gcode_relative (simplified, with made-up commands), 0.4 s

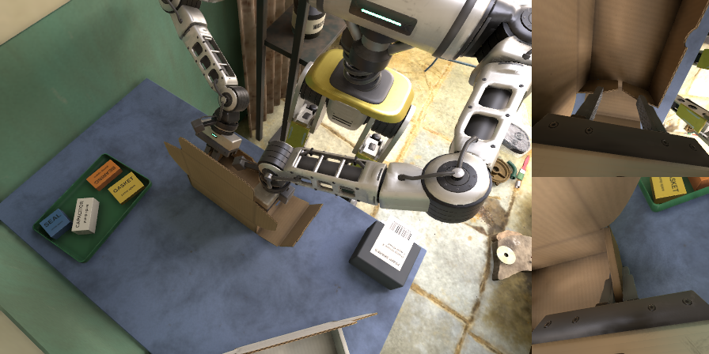R 364 -264 30, 63 -9 -78, -14 -99 0, 9. L 379 -51 76, 0 0 -100, -99 14 0, 60. Base. Camera 648 59 802, -39 -19 -90, -50 87 3

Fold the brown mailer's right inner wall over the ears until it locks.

T1 G91 G1 X0.2 Y0.6 Z-7.1 A0.2 B-0.1 C0.1 S8.8
M100 (base) -0.1 -0.2 0.0
